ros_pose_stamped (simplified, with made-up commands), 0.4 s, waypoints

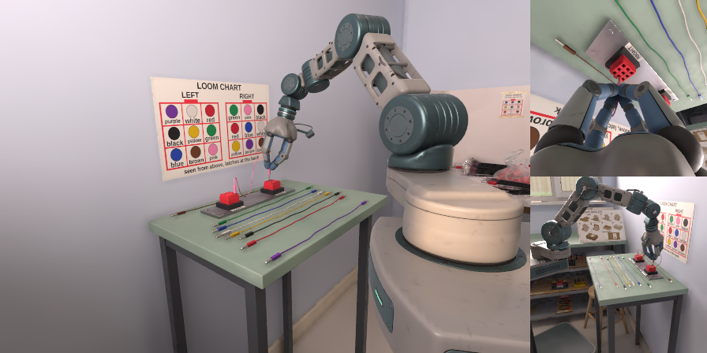R 432 -490 953, 32 9 -94, 45 86 24, 2, tips 0 -11 158, 9 0 159, 0 10 159, -11 0 159. Base. Camera 239 434 1120, 22 -95 -22, -98 -22 -4
pose: {position: {x: 0.4325, y: -0.4903, z: 0.9534}, orientation: {x: 0.250, y: 0.953, z: 0.085, w: 0.146}}
gripper: {position: 0.0021}
thumb: {thumb_x: 0.0000, thumb_y: -0.0108, thumb_z: 0.1579}
index: {index_x: 0.0091, index_y: 0.0000, index_z: 0.1585}
middle: {middle_x: 0.0000, middle_y: 0.0104, middle_z: 0.1588}
ring: {ring_x: -0.0105, ring_y: 0.0000, ring_z: 0.1595}
base: {forward: 0.0000, left: 0.0000, turn_left: 0.000}

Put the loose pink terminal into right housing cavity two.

pose: {position: {x: 0.4326, y: -0.4904, z: 0.9447}, orientation: {x: 0.251, y: 0.953, z: 0.084, w: 0.146}}
gripper: {position: 0.0000}
thumb: {thumb_x: 0.0000, thumb_y: -0.0034, thumb_z: 0.1544}
index: {index_x: -0.0019, index_y: 0.0000, index_z: 0.1523}
middle: {middle_x: 0.0000, middle_y: -0.0016, middle_z: 0.1528}
ring: {ring_x: 0.0019, ring_y: 0.0000, ring_z: 0.1526}
